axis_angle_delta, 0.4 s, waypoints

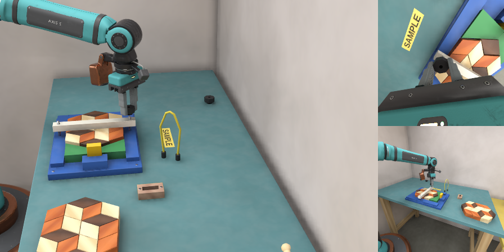R 534 -361 108, 0 0 -100, -86 -50 0, 33. Base. Camera 111 -1746 757, 37 82 -44, 91 -41 0

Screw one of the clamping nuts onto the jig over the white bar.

position: 0.1 0.0 -1.3; gripper: 2.2
base: 0.0 0.0 0.0
